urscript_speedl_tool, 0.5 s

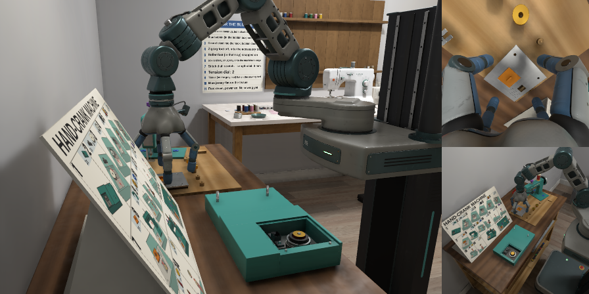R -141 271 807, 0 100 0, 26 0 -96, 114, tips 0 -66 157, 66 0 157, 0 67 157, -66 0 158. Base. Camera 324, 0 26 97, 100 0 0

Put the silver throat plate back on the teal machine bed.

speedl(in_tool([0.000, 0.000, 0.031, 0.00, 0.00, 0.00]), a=5)
rq_move(75)
set_thumb([0.000, 0.000, 0.000])
set_index([0.000, 0.000, 0.000])
set_middle([0.000, 0.000, 0.000])
set_ring([0.000, 0.000, 0.000])
set_base([0.000, 0.000, 0.000])
